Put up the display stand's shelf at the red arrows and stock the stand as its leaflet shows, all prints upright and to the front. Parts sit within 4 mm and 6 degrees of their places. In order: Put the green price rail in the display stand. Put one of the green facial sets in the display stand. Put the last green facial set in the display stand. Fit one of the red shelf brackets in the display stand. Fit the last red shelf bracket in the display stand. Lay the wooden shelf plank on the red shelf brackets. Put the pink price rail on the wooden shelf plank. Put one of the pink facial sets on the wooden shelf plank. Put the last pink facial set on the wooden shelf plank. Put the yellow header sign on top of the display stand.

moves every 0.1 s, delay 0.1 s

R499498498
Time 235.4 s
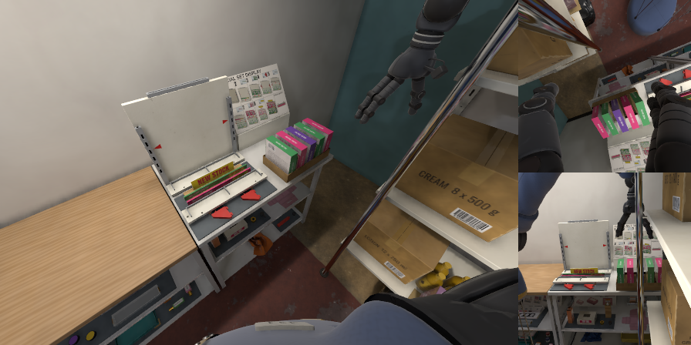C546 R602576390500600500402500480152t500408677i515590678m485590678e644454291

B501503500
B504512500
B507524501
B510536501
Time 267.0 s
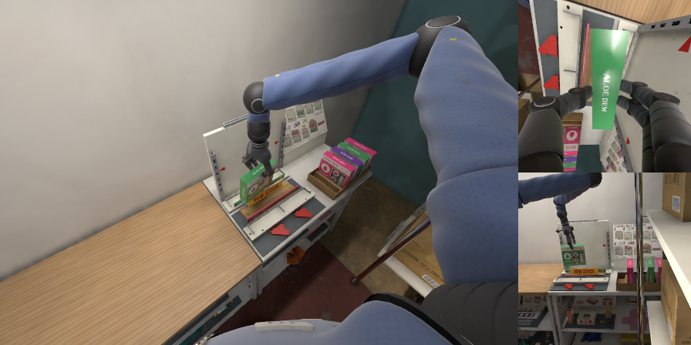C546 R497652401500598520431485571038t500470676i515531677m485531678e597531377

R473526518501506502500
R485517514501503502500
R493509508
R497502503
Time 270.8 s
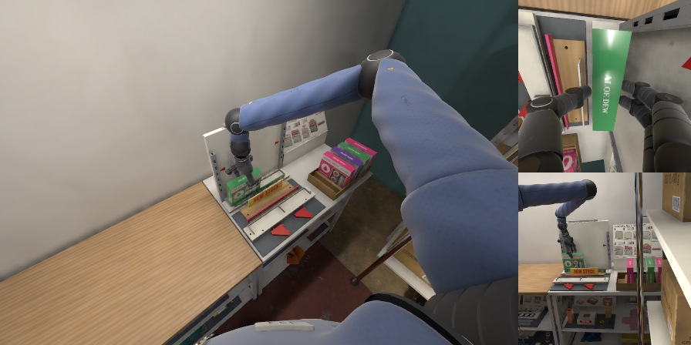C546 R483676410501598522440483578048t500465676i515536678m485536678e580547383

R498499500502500501500t500495500i500504500m500504500
R497501501505500504500t500495500i500503500
R496503502509500507500
R496504504511500508500
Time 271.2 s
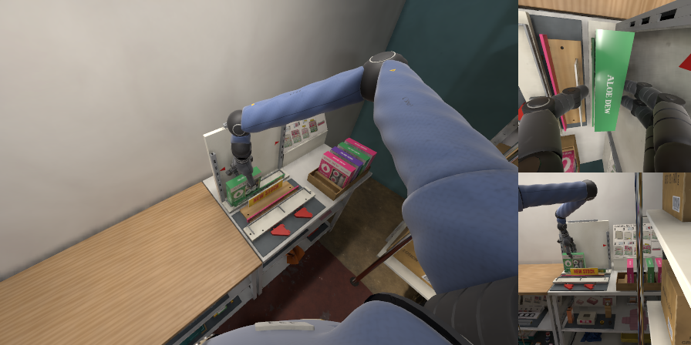C546 R482677411497596527441476577056t500460676i515539678m485539678e582548383

R496500504509500507500
R496493502507500506500e514501498
R499484499
R503478495t500503500i500497500m500496500
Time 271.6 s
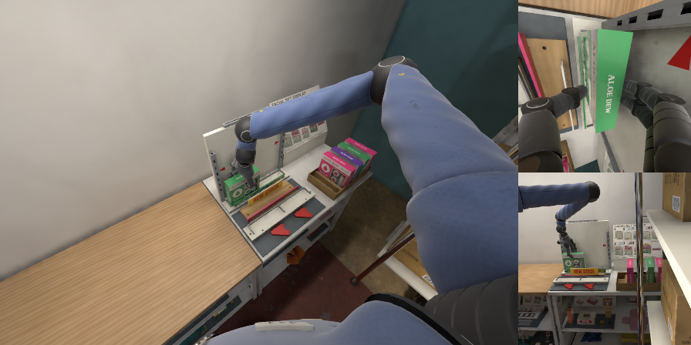C546 R481676413488592538444462573058t500459676i515539678m485540678e588550381

R512478487501499500500i500498500m500498500
R525482480501498499500t500511498i500492499m500492499
R540483481502495498500t500502500i500499500m500498500e543489486
R551483485504491497500t500510498i500492499m500491499e556487479
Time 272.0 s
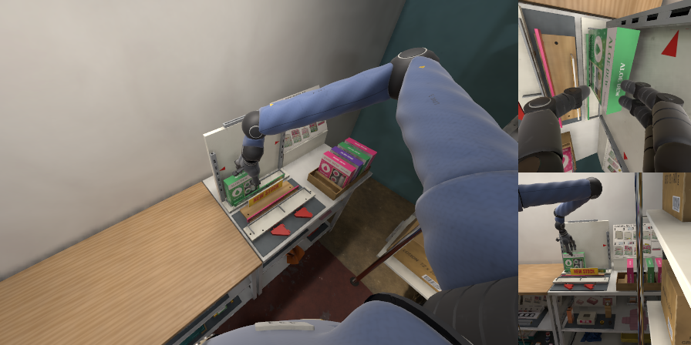C546 R489667407487591540442461571047t500466675i515535677m485535677e596545379

R557486494507489496500t500497502i500501501m500501501e562492474
R557489503510488494500t500497501e562497470
R556492512512487492500e557501470
R554494519513488489500e550502470
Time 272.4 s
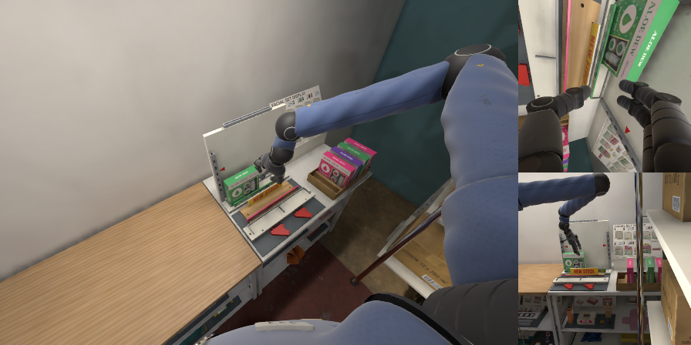C546 R513662407486586549428458555047t500465676i515534678m485534678e621541369

R553495523513488486500e543503472
R553495523512487484500e540502472
R553495523509487483500e537502472
R553494524506487482500e533500473
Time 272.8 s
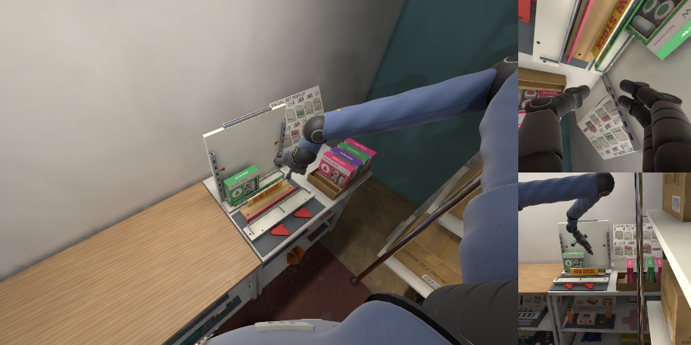C546 R538660418493579561411468532049t500464676i515535678m485535678e640541356

R553494525503486481500e534509471
R553494525502486481500e532511472
R554495525501486481500e527505474
R553494525500486481500e522500477
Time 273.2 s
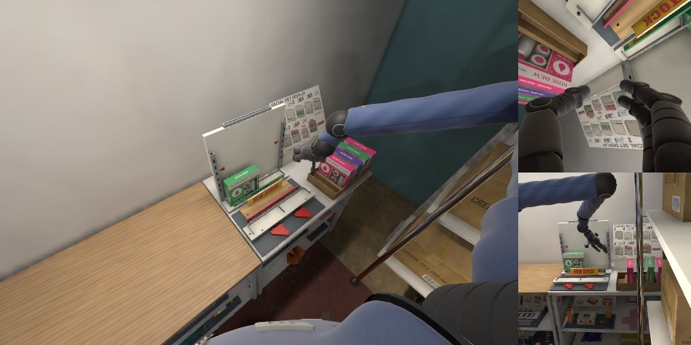C546 R562658429502577564401494511049t500464676i515535678m485535678e653542344

R553494525499486482500e521502478
R552494525497486483500e521510476
R553493525492485486500e517505480
R554494526487485489500e510497486
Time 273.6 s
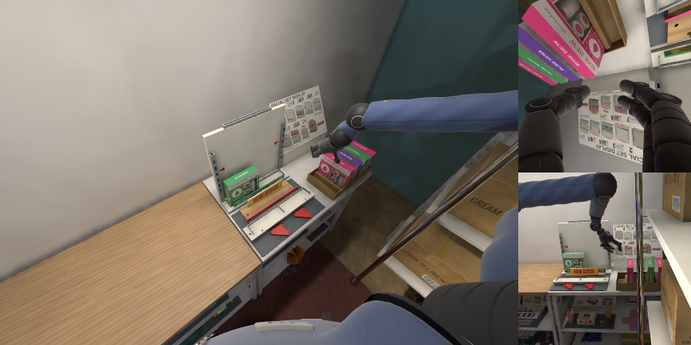C546 R586657441508579561403520488049t500464676i515535678m485535678e663544334

R554493527483484494500e503491495
R553494527479484497500
R551495527479486500500
R547499525480487502500
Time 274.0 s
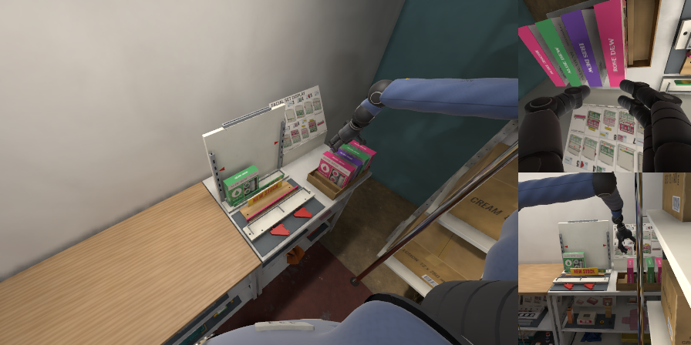C546 R609655453502592539411519459049t500464676i515535678m485535678e664540332

R544505523483488503500e470497533
R541511522486490503500e464503538
R537516521490492502500
R529522517495495500500e472522529
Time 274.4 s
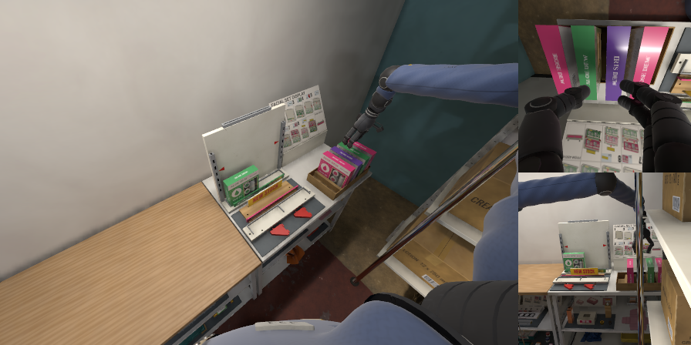C546 R629660462492599515419502441049t500464676i515535678m485535678e653539344

R521522512499497499500e478526521
R512516505
R504509501
hold
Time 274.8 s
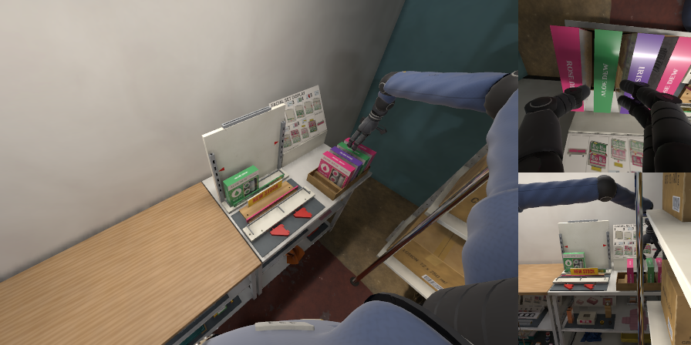C546 R637669467491599511422499438049t500464676i515535678m485535678e645546351

hold
hold
hold
hold
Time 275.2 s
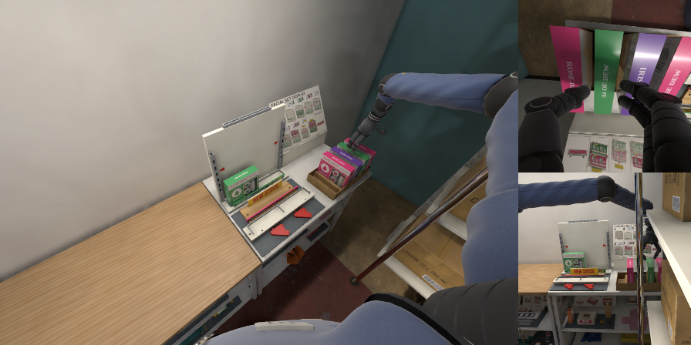C546 R637669467491599512421500438049t500464676i515535678m485535678e645547352

hold
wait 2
R499501497
R499506497
R500510497
